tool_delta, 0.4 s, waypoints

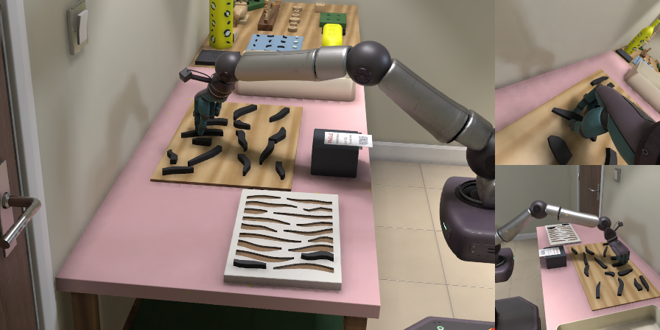R -112 747 1815, -16 99 -5, -30 0 95, 5, tips 15 33 124, 15 60 126, 6 44 72, -10 40 64, -21 39 58. Base. Camera 774, 1 42 91, 100 -2 0

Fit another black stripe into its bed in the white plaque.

R502500491500500500495t501510497i502491497m500500495r500500496l501500497
